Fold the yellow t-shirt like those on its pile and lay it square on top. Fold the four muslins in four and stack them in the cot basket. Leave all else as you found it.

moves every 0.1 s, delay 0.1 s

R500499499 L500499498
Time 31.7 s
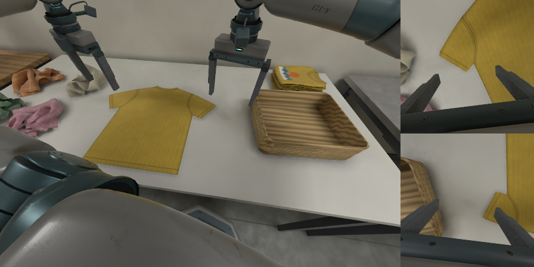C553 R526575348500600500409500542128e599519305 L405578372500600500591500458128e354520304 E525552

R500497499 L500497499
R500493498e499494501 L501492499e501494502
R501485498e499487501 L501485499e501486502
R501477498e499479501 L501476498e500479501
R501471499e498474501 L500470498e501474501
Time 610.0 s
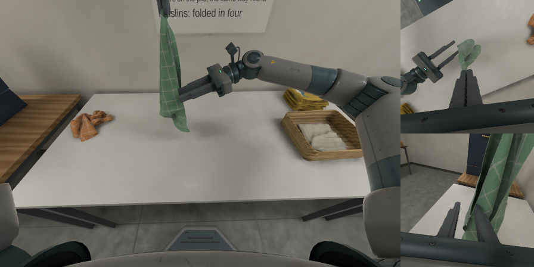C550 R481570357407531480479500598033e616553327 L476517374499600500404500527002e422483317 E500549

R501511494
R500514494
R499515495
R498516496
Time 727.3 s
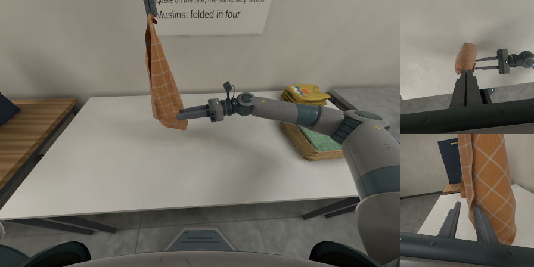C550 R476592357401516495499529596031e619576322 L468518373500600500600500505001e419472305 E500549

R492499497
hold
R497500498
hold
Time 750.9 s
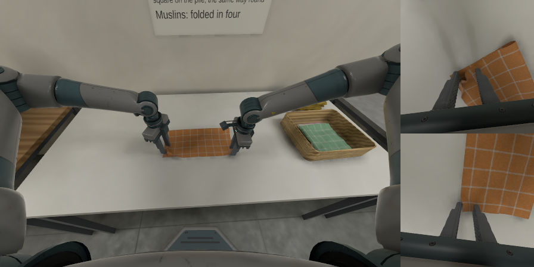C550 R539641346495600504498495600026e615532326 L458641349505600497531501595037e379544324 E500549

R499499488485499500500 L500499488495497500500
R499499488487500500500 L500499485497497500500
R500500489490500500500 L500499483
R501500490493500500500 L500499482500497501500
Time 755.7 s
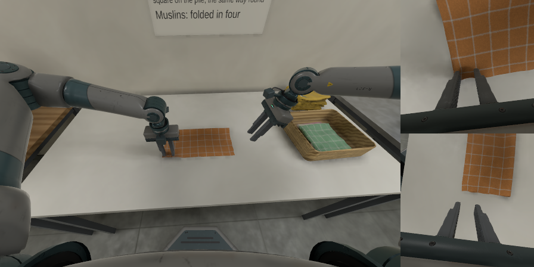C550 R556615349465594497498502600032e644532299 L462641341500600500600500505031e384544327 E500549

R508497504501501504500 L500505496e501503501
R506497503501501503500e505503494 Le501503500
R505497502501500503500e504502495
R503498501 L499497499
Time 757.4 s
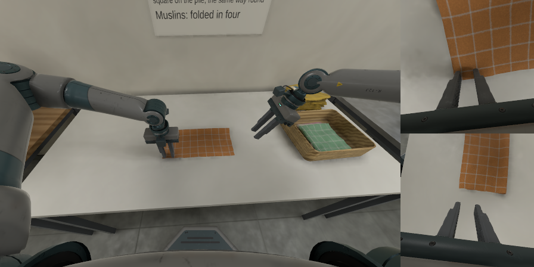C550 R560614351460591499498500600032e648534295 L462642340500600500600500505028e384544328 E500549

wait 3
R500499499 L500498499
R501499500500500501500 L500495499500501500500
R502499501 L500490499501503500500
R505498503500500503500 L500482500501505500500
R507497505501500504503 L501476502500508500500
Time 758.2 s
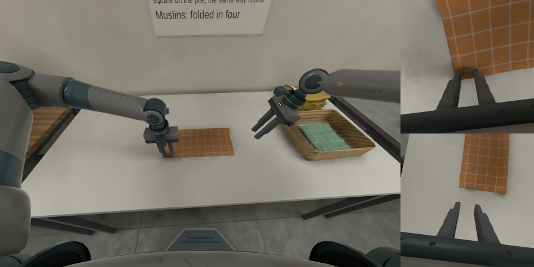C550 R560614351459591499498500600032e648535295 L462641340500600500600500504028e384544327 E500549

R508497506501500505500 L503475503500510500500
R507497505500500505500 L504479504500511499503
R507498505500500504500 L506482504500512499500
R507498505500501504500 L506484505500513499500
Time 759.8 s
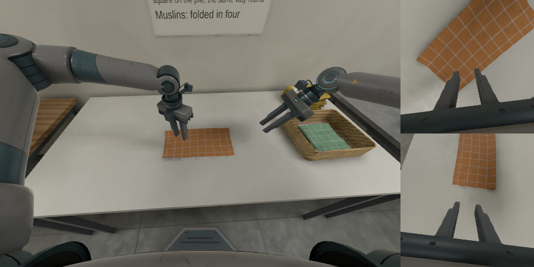C550 R571612359442582498498500600035e653542288 L479619352505600500586496448034e395532332 E500549

R506497504500500504500 L521493512501513499500
R506498504500501504500 L521495512501513499500
R505498504500500504500 L520496511501513499500
R505498504500500504503 L521496511501514499500e522502508
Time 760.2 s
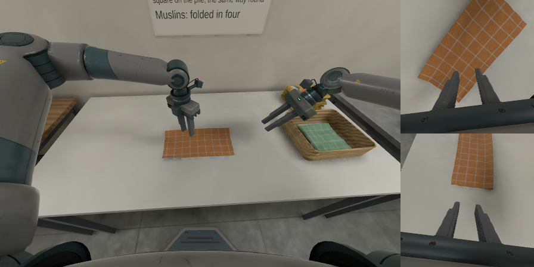C550 R573612361438579498498500600035e653544287 L487617357506600500576496436037e402532335 E500549

R507497505500500504500 L526497514501516499500e527501509
R509497507500500504500 L532498517501518500500
R510497508501500505500 L537499519501520501500
R510498508500500505500 L539500520501520502500
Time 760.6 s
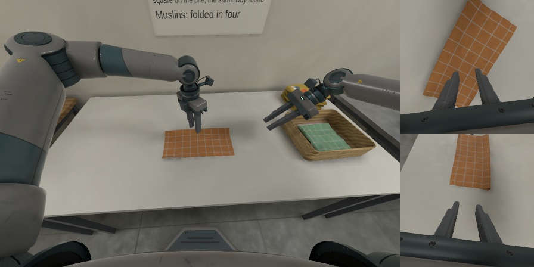C550 R576611363434575498498500600038e654545287 L496616362506600500563496422037e411533338 E500549

R510498508500500505500 L540502520501521502500
R509497508500500505500 L540502519502520502500
R509497508500500504500 L540503519502520501500
R508497507500500504500 L540504518502520501500e550510504
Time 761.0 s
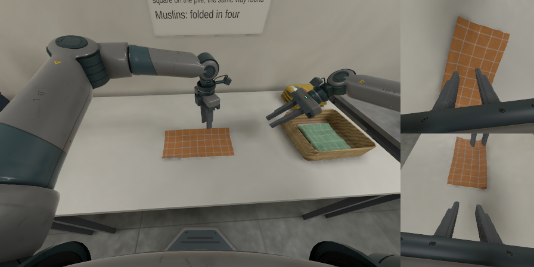C550 R579611366430571498498500600038e653547288 L509617369504600499542497409037e427536342 E500549

R507497506500501504500e497502506 L538506518501519501500e550511502
R506498506500500504500 L535507516501517501500e547510500
R505498505500500504500 L530507513501515501500
R504498504500500503500 L526507511502513501500
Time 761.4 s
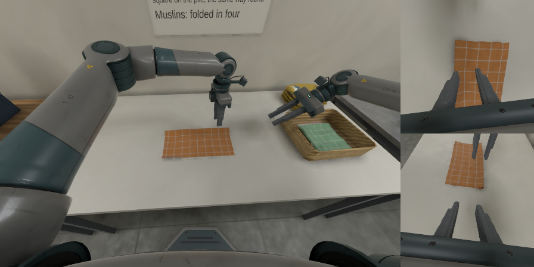C550 R582610369426568498498500600038e653548288 L523619375502600499520498402037e444539343 E500549

R503498503 L521506509502510501500
R502499502500500502500 L517505507502508500500
L512504504501505500500
R500499500 L507503503501504500500
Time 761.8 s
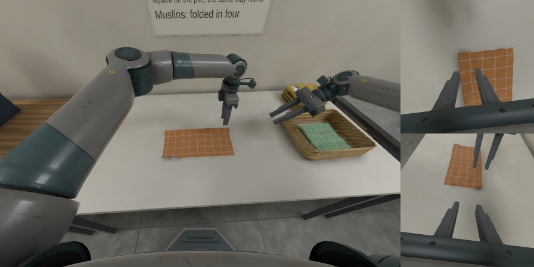C550 R584610370424565498498500600038e652549289 L530621378500600499508499400037e455542342 E500549

L503501501
hold
hold
hold
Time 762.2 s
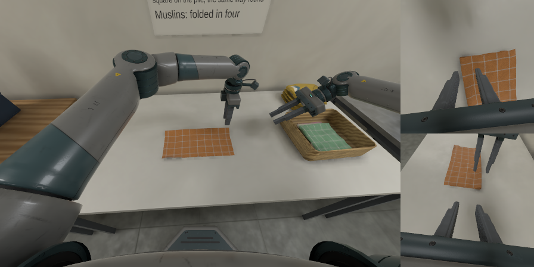C550 R584610371423564498498500600038e652549290 L533622380500600500503500400037e457543342 E500549

hold
L500502500
L501506501500500500497
L503513502
L504519502
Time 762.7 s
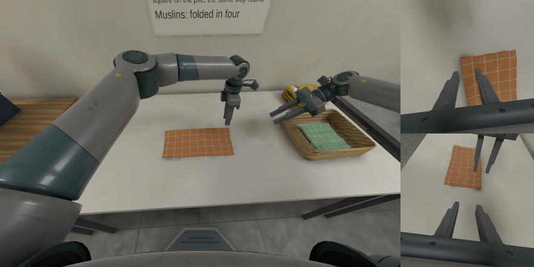C550 R584610371424564498498500600038e652549290 L534623380500600500503500400035e458544342 E500549

L504523503
L503525502500501500500
L502525501
L502525500e509515497
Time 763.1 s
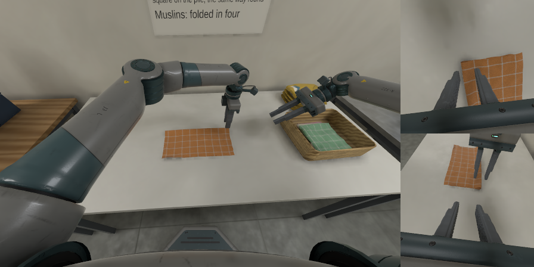C550 R584610371424564498498500600038e652549290 L535630381500600500503500400034e461549341 E500549

L501523500
L501520500
L500517498
L500513499
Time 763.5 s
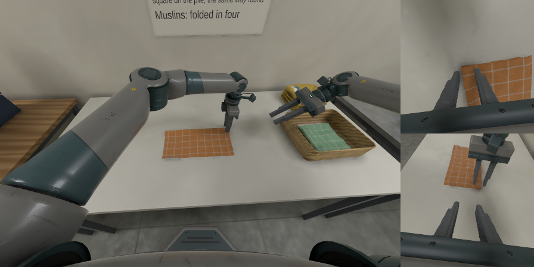C550 R584610371424564498498500600038e652549290 L536639382500600500503500400034e463554341 E500549

L499509499
L499505499501500499493
L499502497
L499501496500500500493
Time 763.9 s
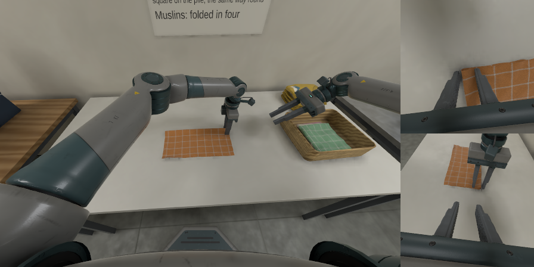C550 R584610371424564498498500600038e652549290 L536644382500600500503500400029e463557341 E500549

L499501495
L499501495500500500493
L499501494
L499501494500500500494
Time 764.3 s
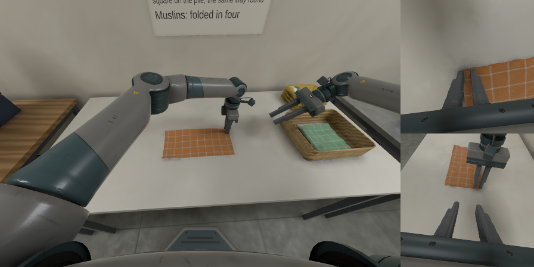C550 R584610371424564498498500600038e652549290 L536644381500600500503500400016e463557341 E500549

L499501494
L499501495500500500494
L499501494
L498501495
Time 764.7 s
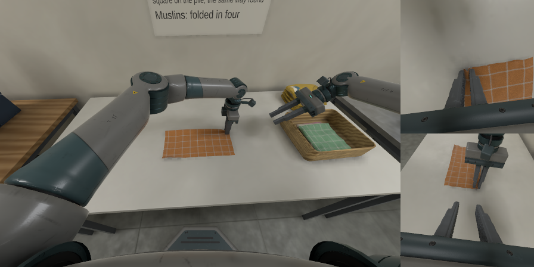C550 R584610371424564498498500600038e652549290 L537644380500600500503500400011e462556341 E500549

hold
L498501497
L498501498500500500504
L499501498500500500490
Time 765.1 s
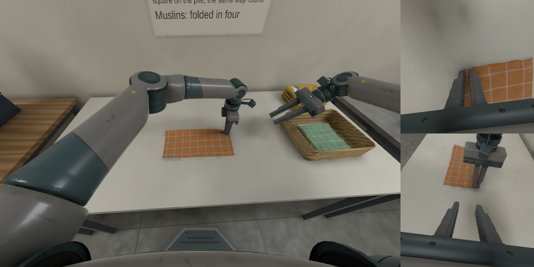C550 R584610371424564498498500600038e652549290 L536644378500600500502500400011e461556341 E500549

L499501498
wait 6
R498499499500500500503 L498499498
R497500499500500501500 L498496498
R495501499500499502500 L498491497
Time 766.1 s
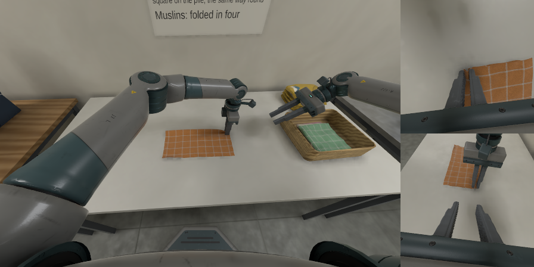C550 R584610371424564498498500600040e652549290 L537644378500600500502500400011e461556341 E500549

R493503499500498502500 L499485496
R491504498500496503500 L499479495500501499500
R489506498500495504503 L499474494499503498500
R487508499500494504500e493507510 L498469494498505496500e488484502
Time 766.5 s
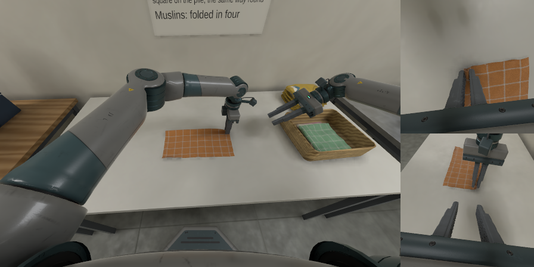C550 R582612371422563496495500600041e651551291 L536640377500600500502500400011e460554341 E500549

R485510499500494504500e489511519 L498466492497507494500e485485503
R485511499500493504500 L496465492497507493500e479484502
R485510499499493505500 L496464491497508492500
R485510499499493505500 L496465491498508492500
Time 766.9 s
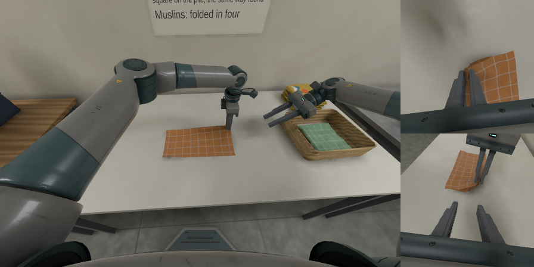C550 R578615371419558490488500599044e648553296 L536629375506600498495498400010e454548342 E500549

R485510499499493505504 L496466491498509492500
R485509499500492504500 L497468491497511492500
R485508499500492504500 L497469492496512491500
R485507499499492504500 L497470492496514489500
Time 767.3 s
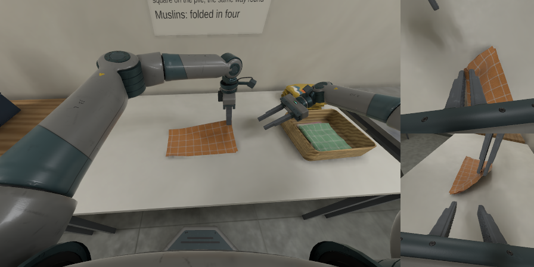C550 R573618371417553483479500598048e644558302 L535617372515599494484497401010e446544343 E500549

R484506500499492504500 L496471492496515489500
R485506500499492503500 L496473493497515489500e484500500
R486505500499492503503 L497476493497514490500
R488504500499493503500 L499479494497512491500
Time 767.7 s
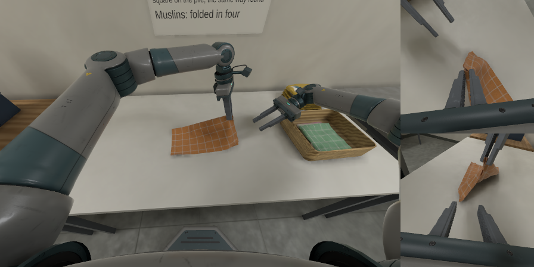C550 R568621371417549474470500595048e638561308 L534607370526596486467495406010e439544343 E500549

R490503500499495502500 L499482494498511493500
R491502500499496502500 L499486495498509494500
R493501499500497501500 L498489496499507495500
R494500499500497501500 L498492497499505496500
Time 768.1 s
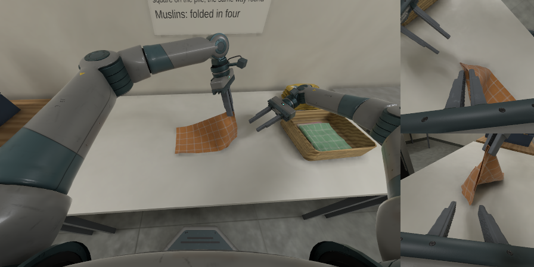C550 R565623371418546467463500593051e633564313 L534601368532593480454496411010e436544343 E500549

R496500499
L499497498
hold
hold
